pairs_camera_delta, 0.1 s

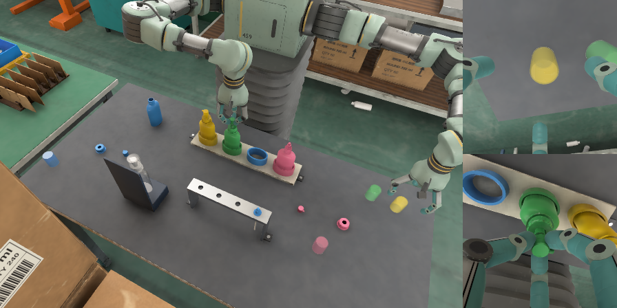R 4 -113 972, -2 62 79, -79 -49 37, 11, tips 0 -13 146, 12 7 146, -12 6 146. L 544 123 899, -1 62 79, -99 -12 7, 97, tips 0 56 146, 49 -29 147, -49 -28 147. Base. Camera 861, 1 -62 -79

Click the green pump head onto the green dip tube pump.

R: position x=+0 y=+9 z=+12 grip=-11 thumb thumb_x=+0 thumb_y=+19 thumb_z=-11 index index_x=-23 index_y=-13 index_z=-16 middle middle_x=+22 middle_y=-15 middle_z=-16 | L: position x=+0 y=+0 z=+0 grip=+1 thumb thumb_x=+0 thumb_y=+0 thumb_z=+1 index index_x=+0 index_y=+0 index_z=+0 middle middle_x=+0 middle_y=+0 middle_z=+0 | base forward=+0 left=+0 turn_left=+0.0
